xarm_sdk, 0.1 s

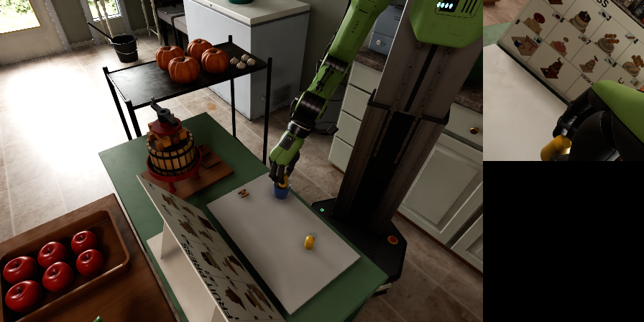R 399 -255 147, -2 -1 -100, 96 -28 -2, 17, tips 15 30 124, 24 62 125, 6 62 125, -10 43 56. Base. Camera 972 -47 771, -62 -39 -68, -52 86 -2
arm.set_servo_cartesian([398.8, -255.1, 146.7, -178.9, 0.8, 73.5])
arm.set_gripper_position(153)
arm.move_thumb(15.0, 30.0, 124.1)
arm.move_index(23.9, 62.5, 125.1)
arm.move_middle(6.1, 62.0, 125.1)
arm.move_ring(-10.0, 43.0, 55.6)
base.move(0.0, 0.0, 0.0)

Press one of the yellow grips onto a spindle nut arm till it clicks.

arm.set_servo_cartesian([414.9, -295.2, 180.6, -178.2, 2.1, 64.5])
arm.set_gripper_position(19)
arm.move_thumb(16.4, 46.9, 119.1)
arm.move_index(22.8, 54.6, 123.1)
arm.move_middle(5.9, 52.9, 121.4)
arm.move_ring(-10.0, 42.7, 55.7)
